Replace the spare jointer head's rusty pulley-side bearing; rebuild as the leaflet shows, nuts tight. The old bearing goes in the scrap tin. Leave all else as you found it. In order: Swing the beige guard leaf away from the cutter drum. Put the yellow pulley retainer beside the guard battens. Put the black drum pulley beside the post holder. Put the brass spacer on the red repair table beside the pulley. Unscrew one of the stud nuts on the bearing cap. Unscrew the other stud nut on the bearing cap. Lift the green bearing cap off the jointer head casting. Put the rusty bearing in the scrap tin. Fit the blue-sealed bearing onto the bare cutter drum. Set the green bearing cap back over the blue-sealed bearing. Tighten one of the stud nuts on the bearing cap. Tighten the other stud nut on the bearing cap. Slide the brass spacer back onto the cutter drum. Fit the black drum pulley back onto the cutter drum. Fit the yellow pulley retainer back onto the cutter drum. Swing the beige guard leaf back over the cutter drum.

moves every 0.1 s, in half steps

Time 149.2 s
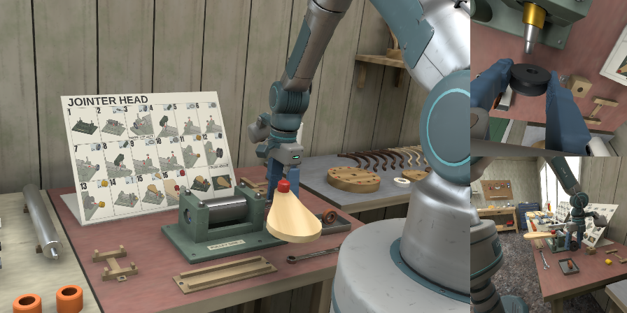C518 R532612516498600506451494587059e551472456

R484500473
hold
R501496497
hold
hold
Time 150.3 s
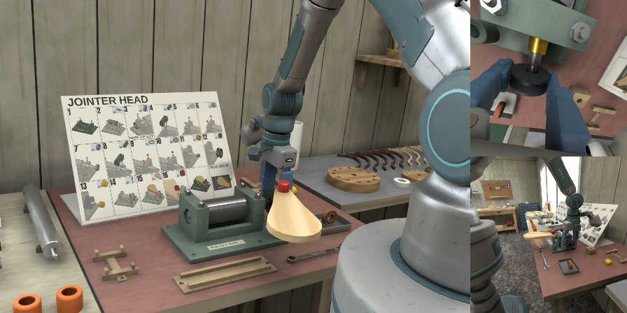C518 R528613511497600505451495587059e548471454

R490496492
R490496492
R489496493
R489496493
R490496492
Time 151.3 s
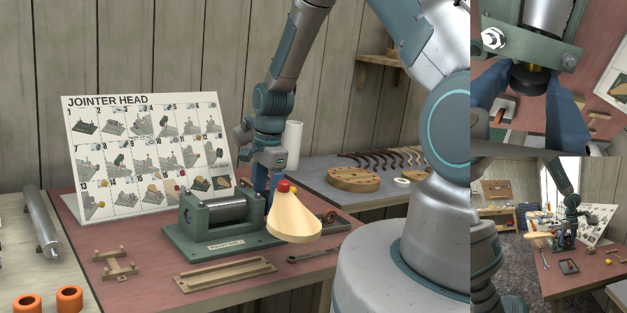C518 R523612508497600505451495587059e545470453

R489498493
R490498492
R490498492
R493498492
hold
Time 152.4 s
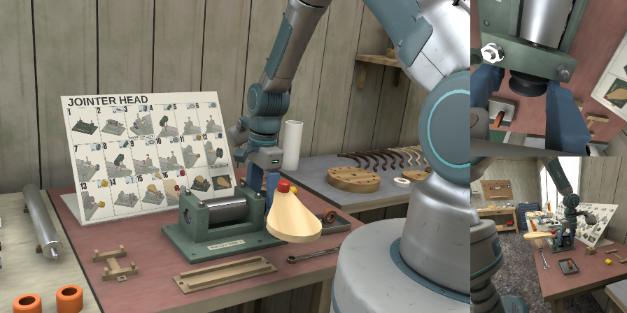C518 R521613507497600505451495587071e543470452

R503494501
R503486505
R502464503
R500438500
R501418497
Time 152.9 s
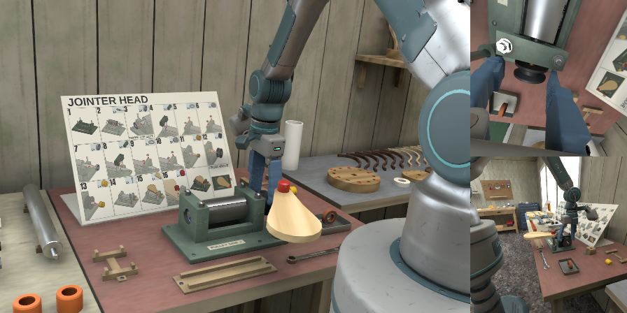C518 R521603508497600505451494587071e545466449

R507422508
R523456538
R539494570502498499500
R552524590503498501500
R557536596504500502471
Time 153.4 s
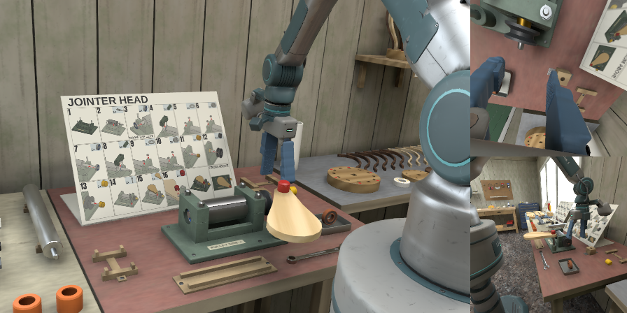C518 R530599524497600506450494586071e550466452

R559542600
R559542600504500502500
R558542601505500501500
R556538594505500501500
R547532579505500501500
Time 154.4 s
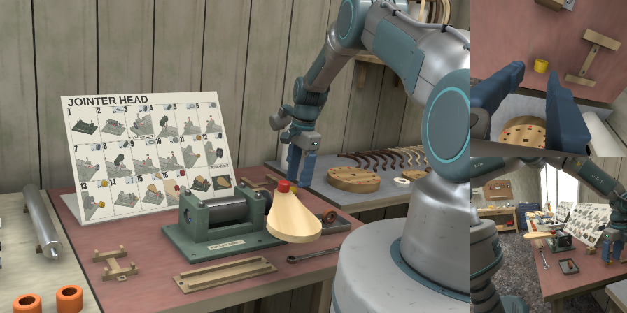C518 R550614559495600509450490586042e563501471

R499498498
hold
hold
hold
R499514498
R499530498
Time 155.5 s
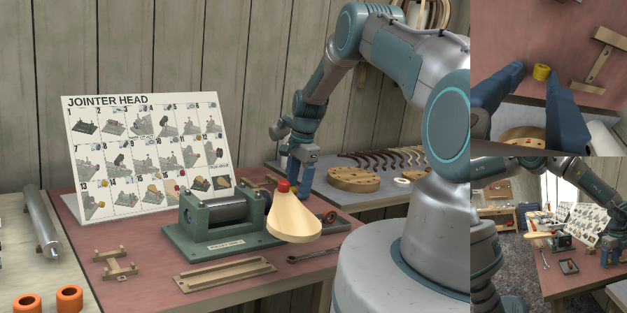C518 R550622558495599510450489586042e563506472

hold
hold
R501496497500500500470
hold
hold
hold
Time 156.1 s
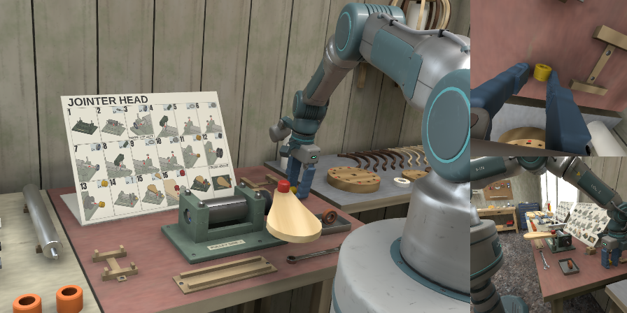C518 R550623558495599510450489586025e563506472

hold
hold
hold
hold
R498472497
R497448490
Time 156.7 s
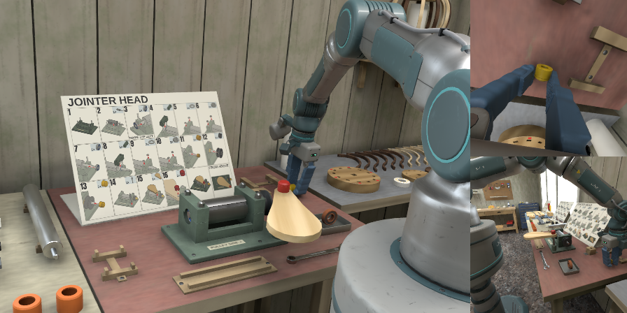C518 R550619558495599510450489586025e563505472

R489444462
R480460431
R471474405
R466488392
R465494386
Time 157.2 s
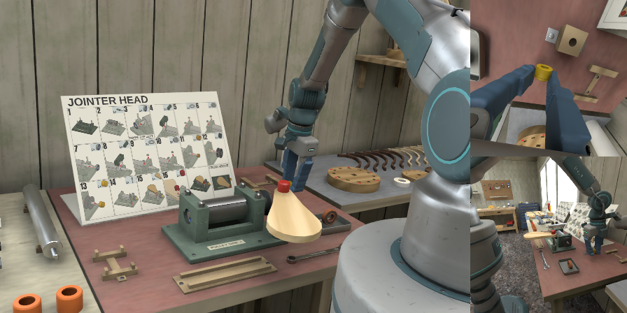C518 R544612537495599511450488586025e560482464

R465496386
R466494388497502499500
R467496398
R473496423
R479498450
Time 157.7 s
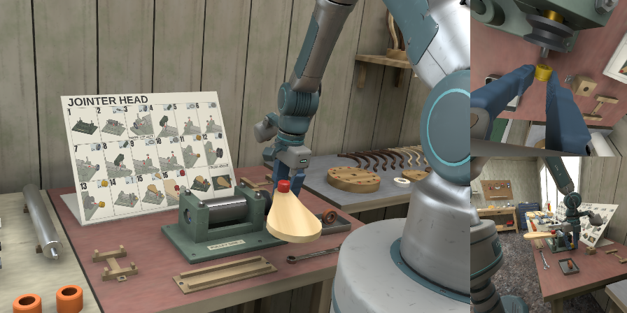C518 R535611512495599510451489586025e553468454

R487498475
hold
R501496497
hold
hold
hold
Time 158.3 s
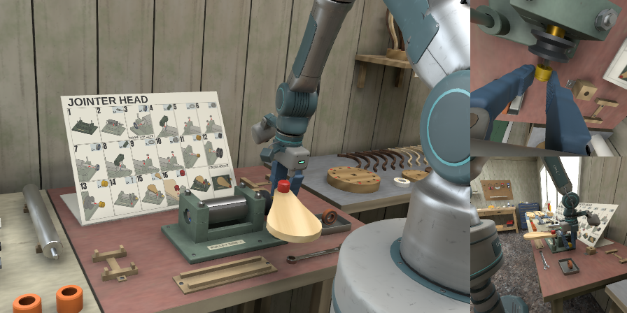C518 R534611510495599509451489586025e552467453

R496498498
R492498495
R490496492
R489496490
R489498490
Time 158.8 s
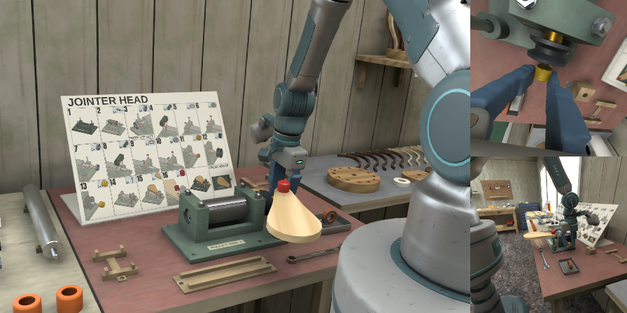C518 R533611509495599510451489587025e551467452

R488498491
R488498491
R490498492
R490498492
R490498492
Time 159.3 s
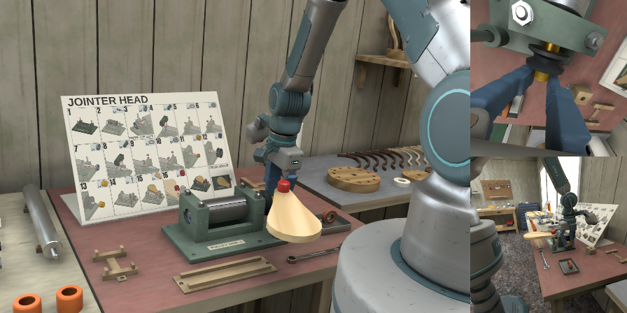C518 R530611508495599510451489586025e549466451

hold
hold
hold
R501500497
R505500501
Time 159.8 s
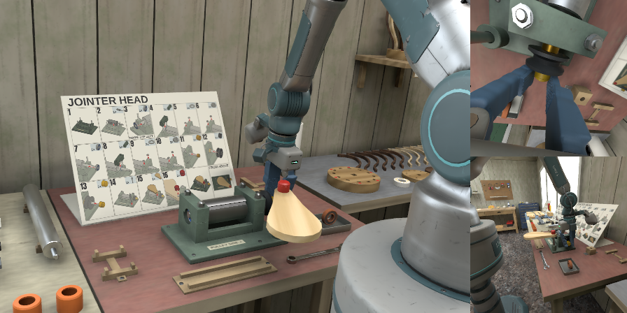C518 R530611508495599510451489586025e549466451

R507500500
hold
hold
R502498499
hold
R502498499
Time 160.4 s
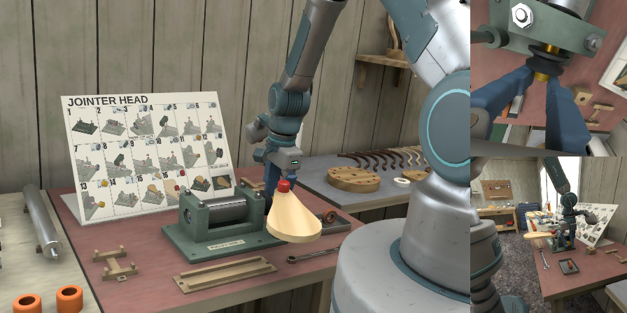C518 R530611508495599509451489586025e550466451

hold
R501498497
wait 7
R501498497500500500512
hold
hold
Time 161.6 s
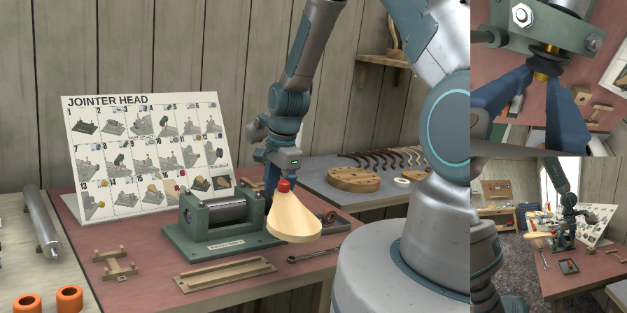C518 R530611508495599510450489586035e549466451

hold
R501498497
R504496502
R507492508
R506472506
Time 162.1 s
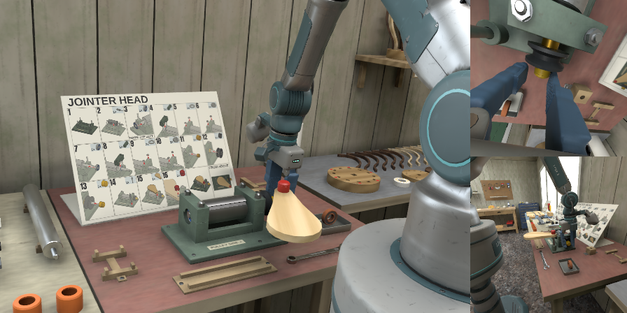C518 R531610509495599509451490586037e550466452

R501446502
R499424498
R500410496
R499406491500496500500
R497412483500486500500
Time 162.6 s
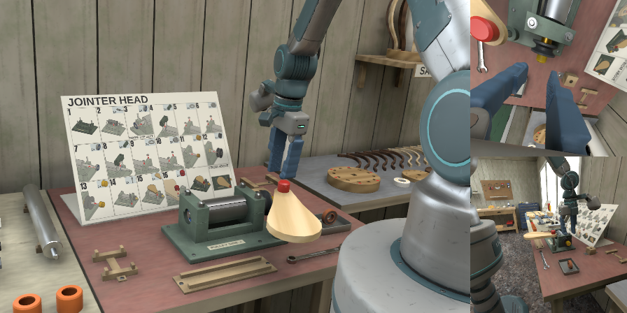C518 R531588508495599510449489585037e553454442

R491440454502460499500
R486470427504432500538
R485488409504416500500
R483492405504412500500
R483494405504414500500
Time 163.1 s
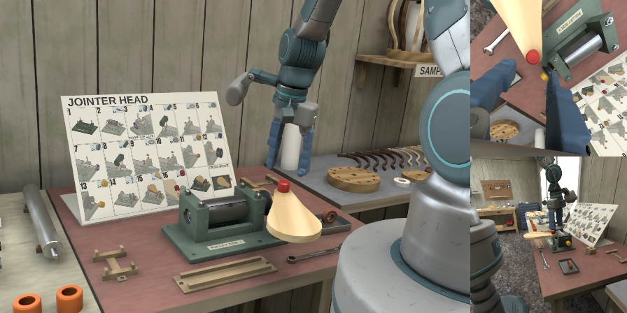C518 R527582488489599509407487533069e555443428

R486494410505420501500
R489496430504438500500
R493496453502458499500
R496498477500478500500
R499498491
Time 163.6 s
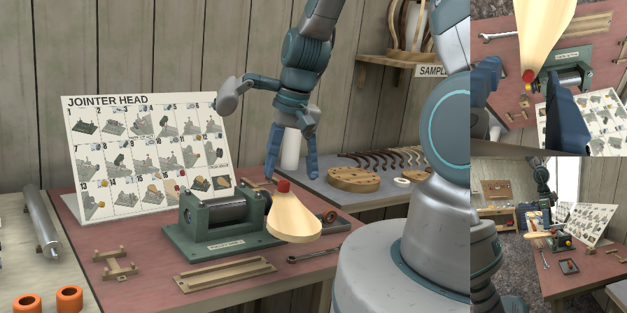C518 R525581474486599507401487490075e555438420

hold
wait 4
R502498499
hold
hold
hold
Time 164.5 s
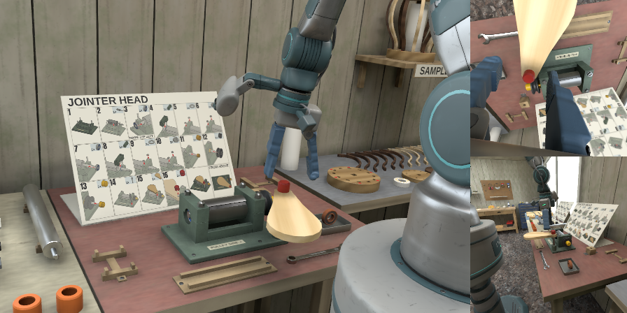C518 R525581474486599506401486491075e555438421

R501522497498500501500
R501544497498498501500
R502552499
R502548499
R505536497
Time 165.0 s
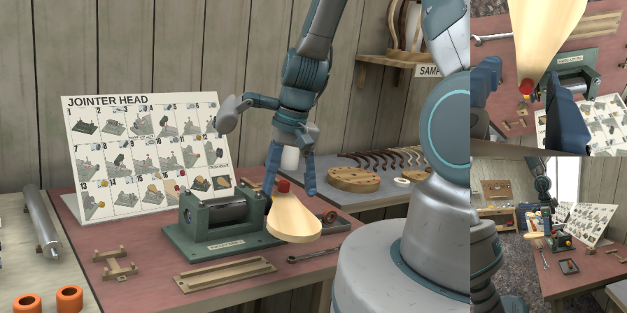C518 R525592474485599505402486490075e552444429

R508520498
R505508497
hold
hold
R502496499500500500465
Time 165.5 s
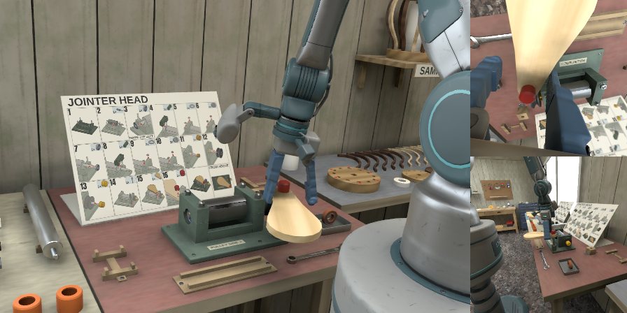C518 R526595474485599505401486490075e552446431

hold
hold
hold
hold
hold
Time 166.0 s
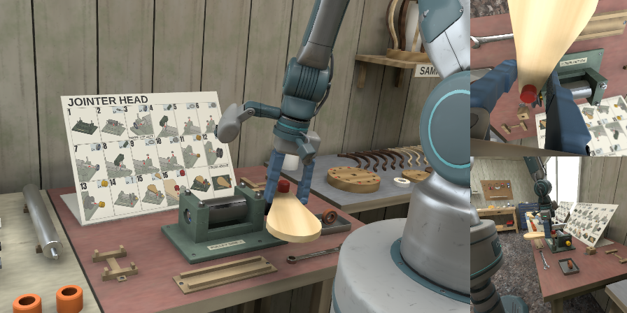C518 R527595474485599505401486490053e552446431

R494496501496516500500
R491494505490534499500
R490494511491548501500
R489494513496554500500
R490494515498558501500
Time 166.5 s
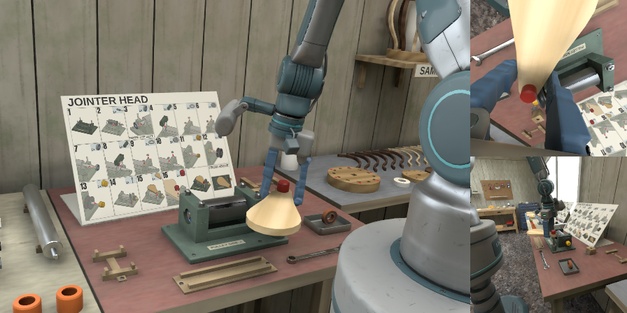C518 R524594477487599504404486524053e551447432

R492494514498558501500
R496494516498558501500
R496494516498558501500
R499492517498558501500
R500492516497558502500
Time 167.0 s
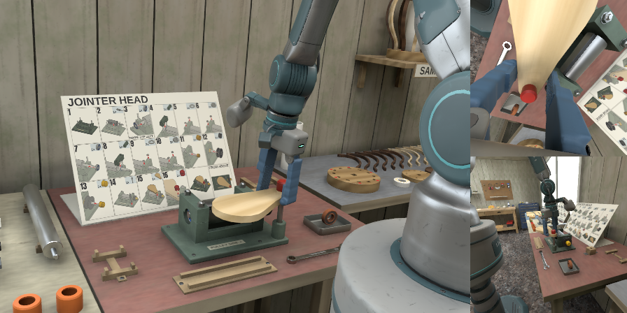C518 R523594482489599509431486571053e549447432

R503492517498558501500
R505494516500558500500
R508494516499560498500
R509494515499560498500
R511494514500558500500
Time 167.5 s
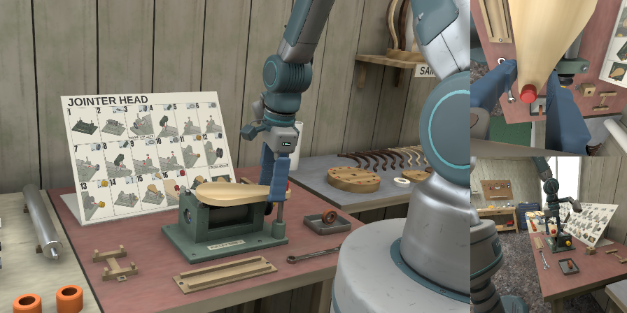C518 R525594488495599513479486597053e548448433

R512496512500556500500
R511500507498542492500
R507506503498526485517
R503504501500514488500
hold
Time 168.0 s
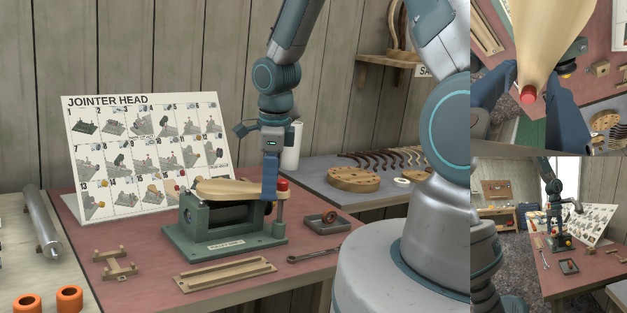C518 R527595490507599513512486598055e545450434

hold
hold
hold
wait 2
R503478501
R502454503
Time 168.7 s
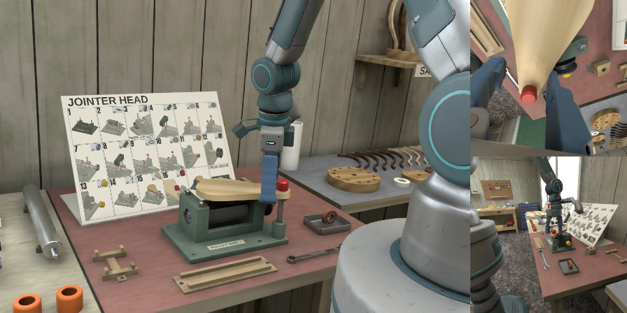C518 R527594490507599513512486598070e546450434

R503432498498500501500
R506430487495500503500
R517456466490500506500
R526492450482500509500
R523514453482500509500
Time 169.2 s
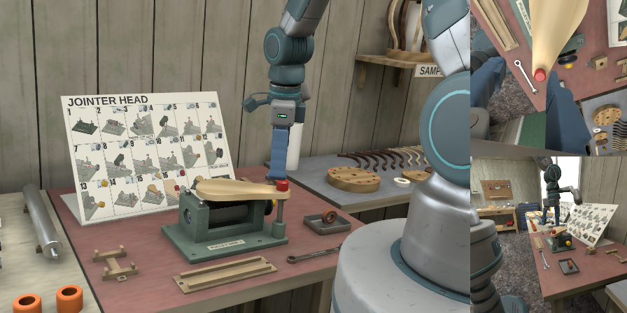C518 R531582484503600505512494599070e552442426

R517520469488500507500
R509520483
R502516492
R501512497
R499510498
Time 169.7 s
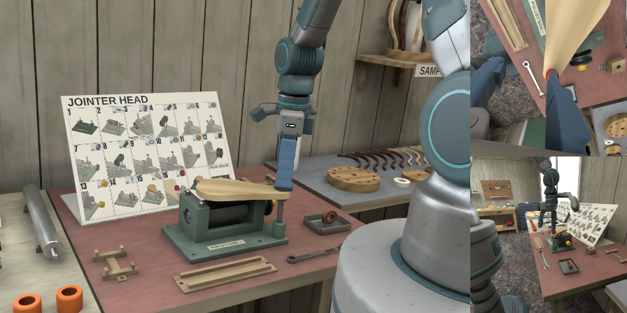C518 R533586480500600500512500599070e553444429

R499508498
hold
hold
R499480498
R501452497500500500520
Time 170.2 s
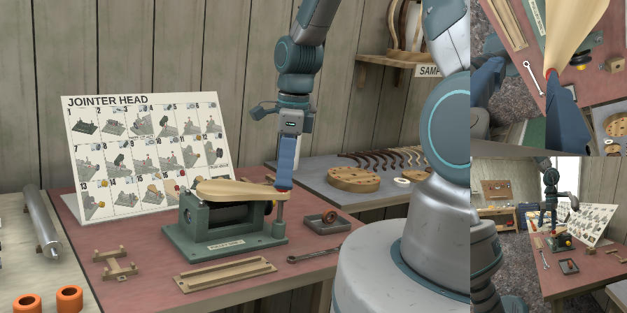C518 R532584480500600500512500599070e553443428

R504422491500500500500
R510406482
R519412465
R529428450
R526450454
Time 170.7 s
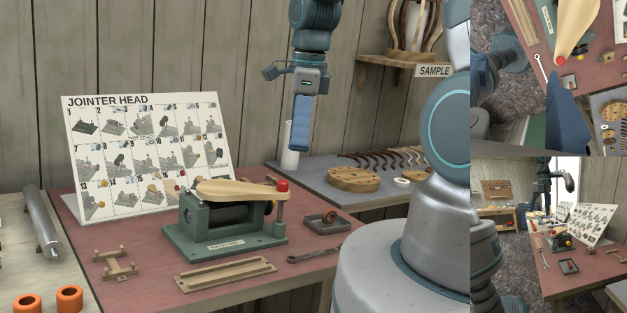C518 R537563472499600500513500599090e561432410

R519466465
R508484481
R503494493
hold
hold
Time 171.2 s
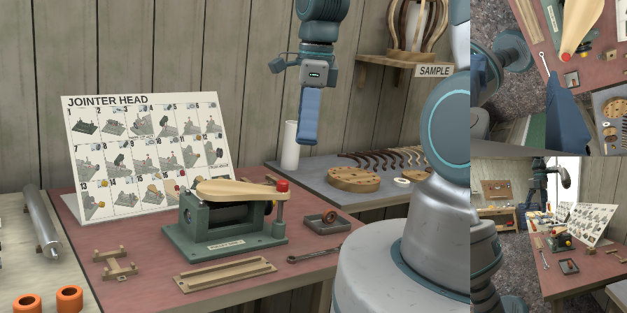C518 R539560470500600500513500599090e563430404

hold
hold
hold
hold
hold
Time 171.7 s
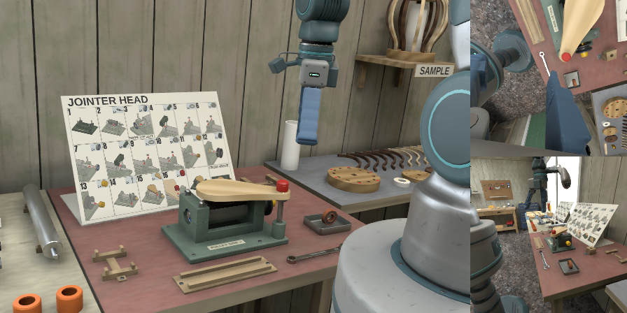C518 R539560470500600500513500599090e563430404

hold
hold
hold
hold
hold
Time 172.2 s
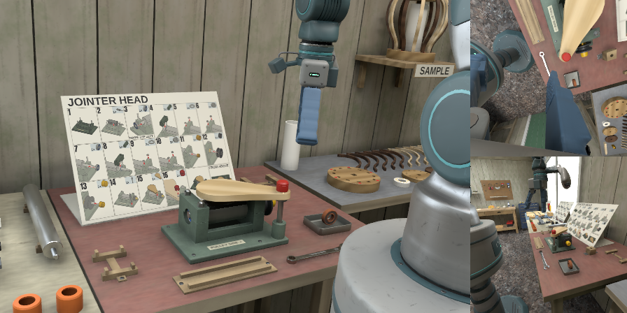C518 R539560470500600500513500599090e563430404

done
